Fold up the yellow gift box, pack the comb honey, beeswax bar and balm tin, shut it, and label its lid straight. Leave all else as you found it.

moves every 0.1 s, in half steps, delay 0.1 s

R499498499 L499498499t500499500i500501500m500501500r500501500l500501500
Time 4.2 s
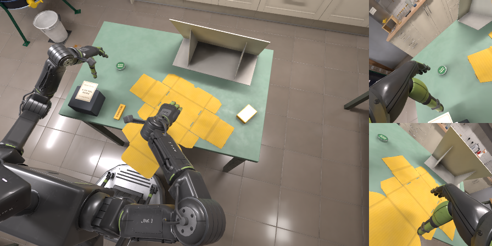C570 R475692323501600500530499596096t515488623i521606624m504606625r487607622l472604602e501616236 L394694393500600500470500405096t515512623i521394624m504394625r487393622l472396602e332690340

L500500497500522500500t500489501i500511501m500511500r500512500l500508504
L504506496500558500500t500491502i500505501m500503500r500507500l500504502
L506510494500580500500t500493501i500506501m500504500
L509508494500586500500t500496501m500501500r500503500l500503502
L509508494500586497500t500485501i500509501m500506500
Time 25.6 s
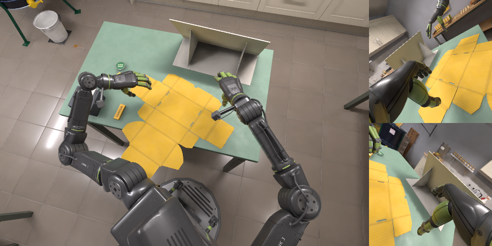C570 R531685351490593536476462589096t515488623i521605624m504606625r487606622l472604602e576659243 L443698360536593510410537476072t515497624i521410625m504409626r487409622l473408608e381694289

R501580499i500488500m500488500r500489500 L501530499t500494500i500505500m500505500r500504500
R501572499t500505500i500496500m500495500l500496502e497534503 L501508499t500499500i500501500m500501500r500505500
R501544496t500504500m500499500r500497500 L501498499500502500500t500495500i500503500m500501499
R501512496t500512501i500495501m500497500 Lt500498500i500503500m500503500
Rt500504500i500498500m500499500 L500498497t500496500i500502500m500502500
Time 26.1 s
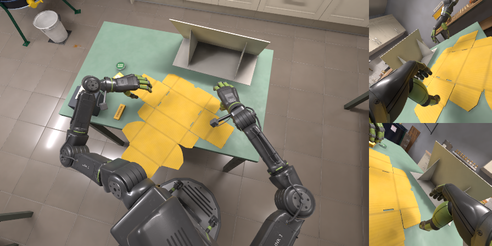C570 R532703350490593536476463590076t515502624i521592626m504593625r488593622l472594607e576667243 L444704360536593509410537476059t515489624i521416625m504415625r487416622l473416609e381695288

Rt500499500i500500499l501499501 Lt500500501i500501500m500502500
Lt500501500m500501500
Ri500502500l501500500 Lt500501500
Rl500501500 L500496497
hold
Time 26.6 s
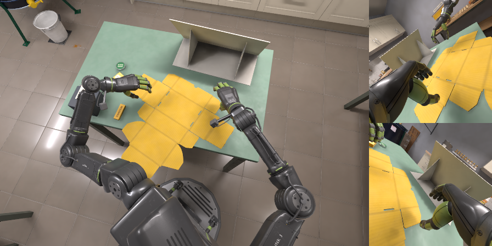C570 R532703350490593536476463590074t515503625i521592625m504591625r488592622l473592608e576666243 L443704360536593509410537476056t515489624i521417625m504417625r487417622l473416609e381695288

hold
hold
R503542500 L499542499
R503582500 L499582499e503524477
R501582499 L501578499e504522479
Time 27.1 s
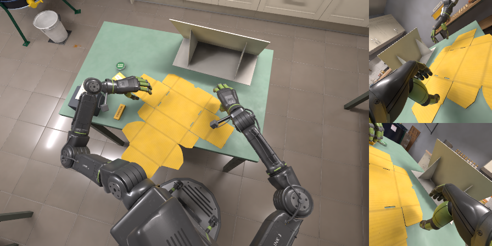C570 R532712351490593536476463590074t515503624i521592625m504591625r488592622l472593608e575672243 L443713360536593509410537476056t515489624i521417625m504417625r487417622l473416609e381698285

R501554499 L501552499e504516487
R503528497 L500524497
L500506497
Rt500498500
Rt500496500
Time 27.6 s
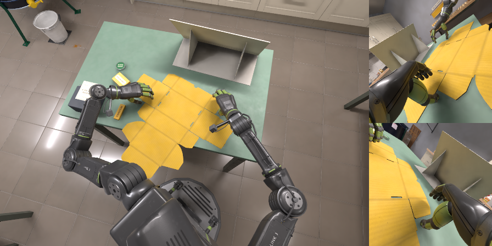C570 R532718350490593536475463590072t515505624i521592625m504591625r488592622l472593608e575675243 L443719360536593510410537476054t514487624i521417625m504417625r487417622l473416609e382700284

R500510500 L503504500t502503501
R492506497t501496500 L513502502
R485502493t501495500 L524502502t502504500
R486500483 L528502500
R496500473501500501500t503495500 L527502499
R505500465501498501500t503496499 L525502497
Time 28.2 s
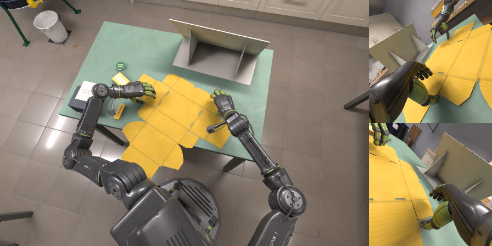C570 R529718348491593536475463589074t514503625i521592625m504591625r488592622l472593608e576676241 L447719360535593509410537476058t515491624i521417625m504417625r487417622l473416609e382699286

R510500459t503496499 L524502496
R512500452500498500500 L528502495t501499501
R512500446499496501500 L533502496t501498501
R512500438499496501500e537498458 L538502496
R513500431500496500500 L544504496
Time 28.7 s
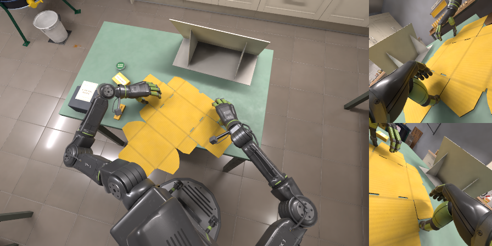C570 R532718336489593536473463589076t516501624i521592625m504591625r488592622l472593608e586678231 L454719360535593509410537476058t515490625i521417625m504417625r487417622l473416609e383699288

R515500429500494500500t499499500 L548504495t501498500
R515500429499494501500 L552502496t501498500
R513500428499494501500 L558502496e505488523
R512500427500494500500t499500500 L562502498e505482528
R510500428500494500500 L565502498t501499500
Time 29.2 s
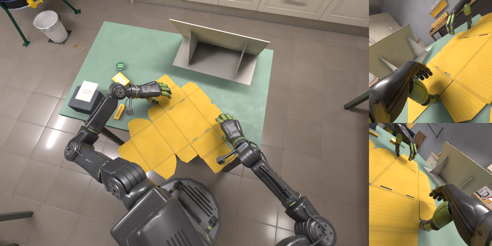C570 R535718316488593535469463587076t516501624i521592625m504591625r488592622l472593608e596679215 L468719359536593509410537476056t515488625i521417625m504417625r487417622l473416609e384695295

R509500429500494500500 L569502499
R508502434499494501500 L574502501
R508504436499494501500t500500501 L575500499t501500500
R508508442500494500500 L576500498
R505510448500494500500 L575500499
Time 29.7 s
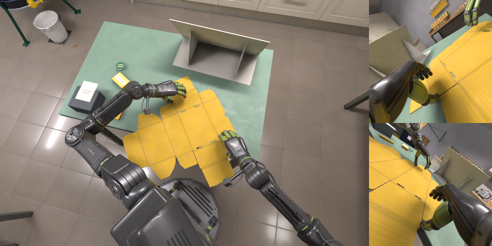C570 R537718297486593535464463586075t515501625i521592625m504591625r488592622l472593608e601679199 L487719360536593509410537476055t515488624i521417625m504417625r487417622l473416609e389686308

R503506460t500501500 L561500499e524432550
R503502472500496500500 L547502499t501501500e521440538
R500500477500496500500 L537502500501498499500e520474526
R502498476 L537502500
R502498470500496500500 L554502500
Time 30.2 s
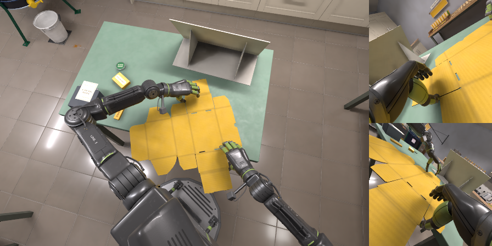C570 R538720288485593534461463584075t515502625i521592625m504591625r488592622l472593608e603678192 L500719360535593510410537476057t515489624i521417625m504417625r487417622l473416609e396676318

R503500466500494500500 L571502501t500499500
R502500467499494501500e506480475 L579502498
R503498472499496501500 L578502496
R502498476500496500500 L576502498
R500498477500494500500 L572502499t501500501
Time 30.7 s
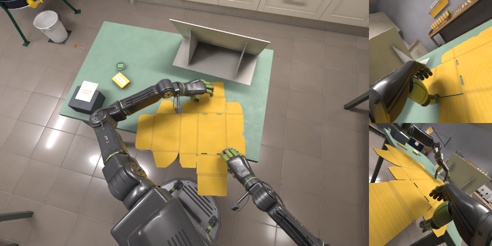C570 R538720280483593533457463583075t515502625i521592625m504591625r488592622l472593608e604675185 L519719361536593510410537477056t515489624i521417625m504417625r487417622l473416609e414696323

R502498482 L562502498
R504500487500496500500 L554502498
R507498490 L547504496
R509498492 L541504496
R506500492500498500500 L540504497
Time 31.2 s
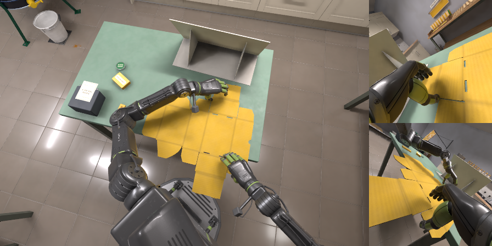C570 R539720276482593533455463581075t515502625i521592625m504591625r488592622l472593608e604672181 L534719360536593510410537477056t514489625i521417625m504417625r487417622l473416609e428702326

R504498493 L537504497
R504498496 L523504497t502499500
hold
L500504497
hold
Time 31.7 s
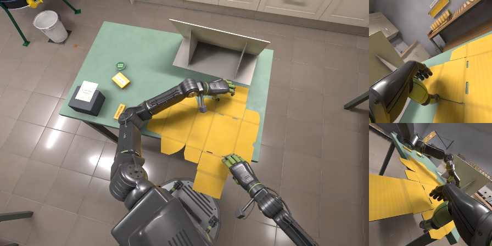C570 R540720275482593532454463581075t515502625i521592625m504591625r488592622l472593608e604671180 L540719360536593510410537477056t515488625i521417625m504417625r487417622l473416609e433703327

Lt502500500
hold
R499500499
R497500500
Lt502501500
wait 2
R501466496 L500470500
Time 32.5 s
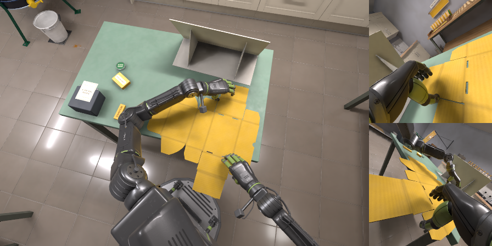C570 R540720275482593532454463581075t515502625i521592625m504591625r488592622l472593608e604671180 L540719360536593510410537477056t515488624i521417625m504417625r487417622l473416609e433703327

R503430492 L499434504t502501500
R500408492 L499404504t500501500
R497408494e500432492 L497404500t499500500
R497442497 L499438499
R499480499
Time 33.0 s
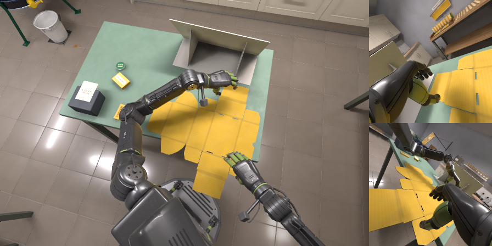C570 R540701274482593533454463580075t515502625i521592625m504591625r488592622l472593608e604657178 L540700361536593510410538477057t516489624i521417625m504417625r487417622l473416609e436695331

hold
L499498499
hold
hold
hold
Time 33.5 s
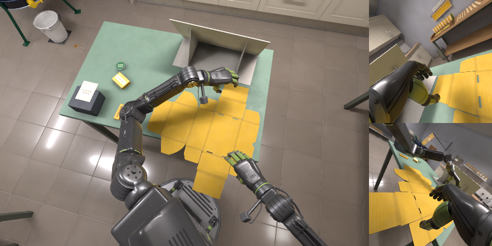C570 R540700274482593532454463581075t515502625i521592625m504591625r488592622l472593608e604657178 L540699361536593510410537476056t516489624i521417625m504417625r487417622l473416609e436696331

L497498497
hold
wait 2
R501498501
R507494510503500497500
R518486524507502493500
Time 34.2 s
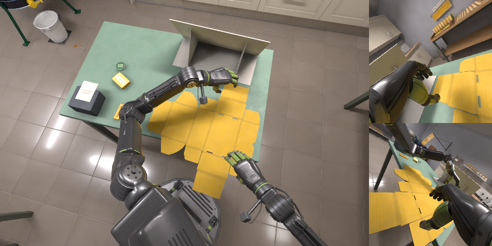C570 R540700275482593533454463580075t515502625i521592625m504591625r488592622l472593608e604657179 L540700361536593510410537476056t516489624i521417625m504417625r487417622l473416609e436696331

R529474541511504489500e500508520
R542462560517506486500e500516528
R555452575521510482500e501516533
R567438585524512479500e500518540
R578422591526516480500e498520544
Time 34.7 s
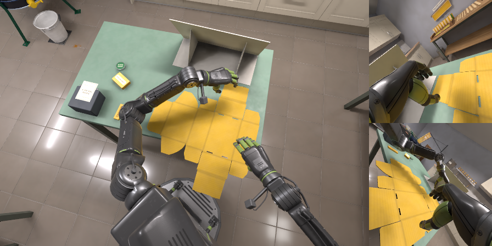C570 R552690291496588547453457577075t515502625i521592625m504591625r488592622l472593608e605660187 L540700361536593510410537476056t516489624i521417625m504417625r487417622l473416609e436696331

R590410594528522483500e497524548
R601404589528526486500e494530551 Le500498500
R617402579527532487500e490534555
R630410566523536492500e487540555
R640426551517538500500e484540555
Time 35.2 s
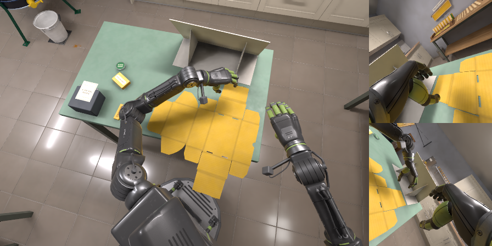C570 R581665316521574564465445576075t515502625i521592625m504591625r488592622l472593608e602668201 L540700361536593510410537476056t516489624i521417625m504417625r487417622l473416609e436696331

R648448534513538507500e481542552
R650478518507538513500e478544549
R644512504500538517500e476546546
R632544494494536523500e474544542
R616574487490532527500e473544538
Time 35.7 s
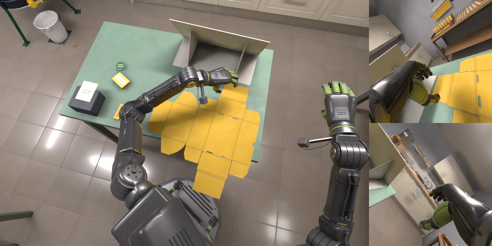C570 R621659323534575557500440580075t515502625i521592625m504591625r488592622l472593608e596679214 L540700361536593510410537476056t516489624i521417625m504417625r487417622l473416609e436696331

R595592482487526527500e473542532
R571602481484520527500e473538529
R551602481484516527500e474532522
R531594483486512523500e479526518
R517576486489508517500e483520514
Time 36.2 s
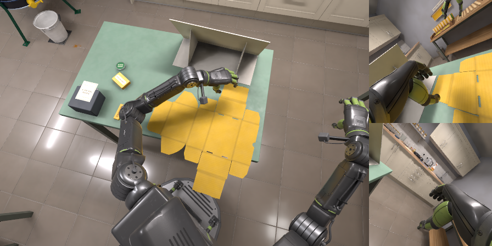C570 R642687318521589540530455584075t515502625i521592625m504591625r488592622l472593608e590688221 L540700361536593510410537476056t516489624i521417625m504417625r487417622l473416609e436695331

R509554489491504514500e489510511
R503530492e493508507
R500510494499500501500
hold
hold
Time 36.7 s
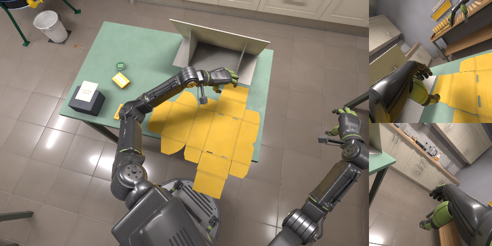C570 R643698316515593534536463586075t515502625i521592625m504591625r488592622l472593608e588691222 L540700361536593510410537476056t516489624i521417625m504417625r487417622l473416609e436696331

hold
hold
hold
R500496497
R500494497
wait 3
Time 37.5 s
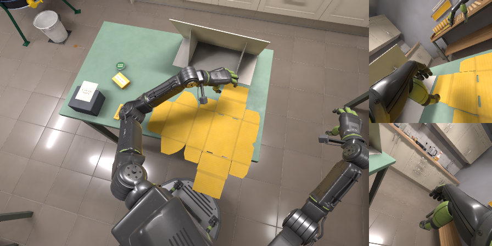C570 R643697316515593534536463586075t515502625i521592625m504591625r488592622l472593608e588690222 L540700361536593510410537476056t516489624i521417625m504417625r487417622l473416609e436696331

R499550496 L505488448500506500500
R500602497 L511478397500514500500
R500624497 L514476380500518500500
R500612497 L514476380500518500500
R499570496 L512476381500518500500
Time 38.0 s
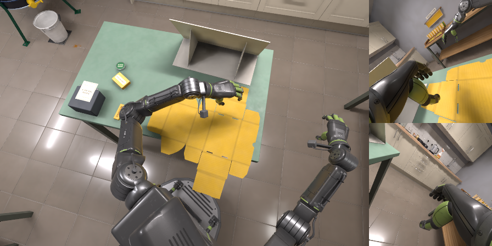C570 R643721316514593534536463586075t515502625i521592625m504591625r488592622l472593608e584700220 L543695337537593506408538487056t516489624i521417625m504417625r487417622l473416609e437697331

R497520497500502500500 L512476381499520501500
R499498499 L512476381497520500500
L512474381499518499500
L512476381500518500500
L512478390500516500500
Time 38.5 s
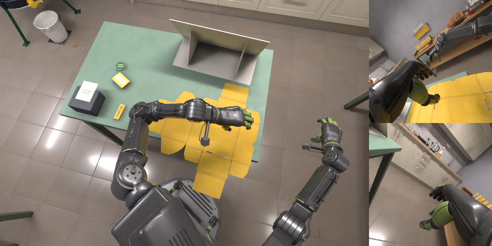C570 R643724316515593534536463585075t515502625i521592625m504591625r488592622l472593608e583702220 L546689304537593499407537504056t516489624i521417625m504417625r487417622l473416609e449697331

L506484432500510500500
hold
L499498499
hold
hold
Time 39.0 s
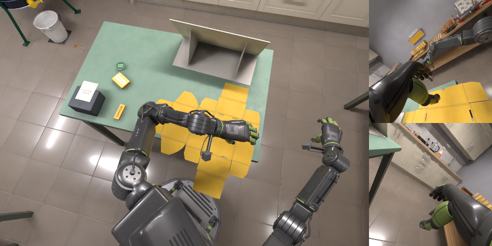C570 R643724316515593534536463585075t515502625i521592625m504591625r488592622l472593608e583702220 L547687296537593497408537508056t516489624i521417625m504417625r487417622l473416609e455697331

hold
hold
L500500500
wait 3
R499494499 L499494499
R499482499e500482500 L499482499e499482501
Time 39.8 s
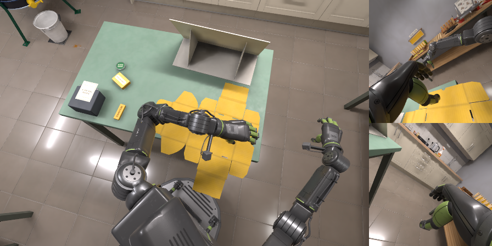C570 R643724316515593534536463585075t515502625i521592625m504591625r488592622l472593608e583701220 L548687296537593497408537508056t516489624i521417625m504417625r487417622l473416609e455697331

R499464499e500464500 L499466499e497466500
R499450499e501454501 L499452499e500456500
R497446497e501454501 L497446497e506452503
R499448499e501456501 L500450497e504454501
R500454497e500458503 L500456497e503460500
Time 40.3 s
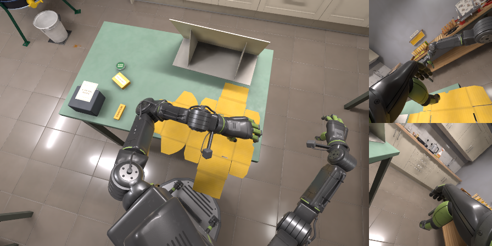C570 R643715316515593534536463585075t515502625i521592625m504591625r488592622l472593608e584693220 L547678296537593497408537508056t516489624i521417625m504417625r487417622l473416609e455688331

R499460499e499460501 L499460499e501462499
R497462497e499460501 L499460499e499462499
R497462497e499458501 L499460499e497462497
R499468499e499458501 L497468497e493466496
R499482499e499474501 L497484497e494482497
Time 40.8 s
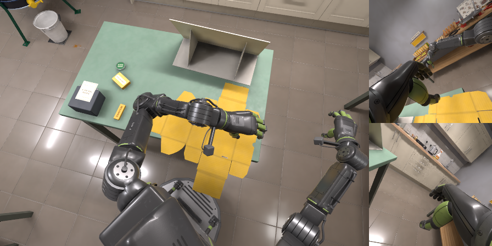C570 R643703316515593534536463585075t515502625i521592625m504591625r488592622l472593608e584682220 L548666296537593497408537508056t516489624i521417625m504417625r487417622l473416609e456677331

L499496499
hold
hold
hold
R499496499
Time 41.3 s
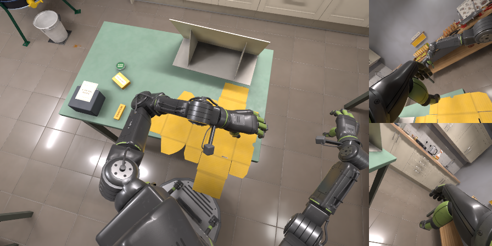C570 R643702316515593534536463585075t515502625i521592625m504591625r488592622l472593608e583679220 L548665296537593497408537508056t516489624i521417625m504417625r487417622l473416609e455674331

B499498505
B496494515
B494488528
B491483540
B489478550
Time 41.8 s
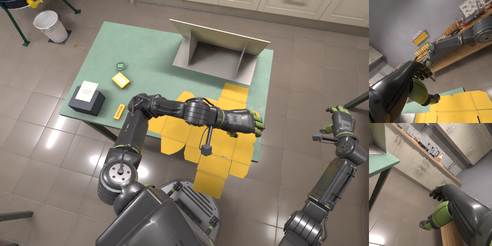C570 R638702323513593535531463588075t515502625i521592625m504591625r488592622l472593608e584679223 L543665296538593499407538502056t516489624i521417625m504417625r487417622l473416609e447674323

B487474559
B486471566
B485470571
B485468574
B485468575
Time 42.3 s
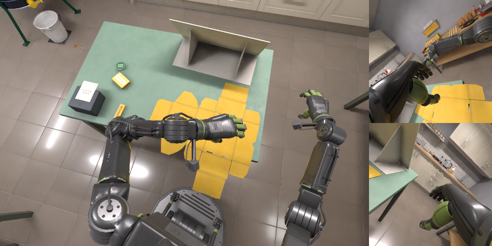C570 R613702342504593537509463592075t515502625i521592625m504591625r488592622l472593608e585679233 L528664293537593508410537479056t516489624i521417625m504417625r487417622l473416609e427674295

B485468574
B486470569
B487472564
B488476556
B489480547
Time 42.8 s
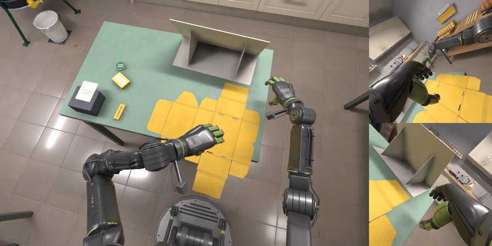C570 R582702356494593537484463591075t515502625i521592625m504591625r488592622l472593608e584679243 L513664286533593518418537456056t516489624i521417625m504417625r487417622l473416609e415674263

B492485537
B495489525
B497495512
hold
hold
